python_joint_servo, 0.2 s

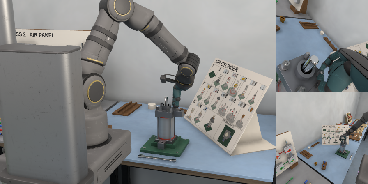R joints 20 25 -24 113 65 52 -101, 428 -172 948, -5 16 -98, 96 29 0, 1, tips 11 29 91, 16 48 93, 6 37 53. Torso joints 582. Base. Camera -948 -553 1414, 90 34 -27, 35 -94 -2
arm.servo_j([0.351, 0.433, -0.416, 1.973, 1.131, 0.904, -1.760])
arm.gripper.move(0.001)
arm.move_thumb(0.011, 0.029, 0.091)
arm.move_index(0.016, 0.048, 0.093)
arm.move_middle(0.006, 0.037, 0.053)
torso.move(0.582)
base.move(0.000, 0.000, 0.000)

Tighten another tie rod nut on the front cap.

arm.servo_j([0.359, 0.449, -0.413, 1.952, 1.117, 0.931, -1.780])
arm.gripper.move(0.000)
arm.move_thumb(0.011, 0.028, 0.091)
arm.move_index(0.016, 0.049, 0.093)
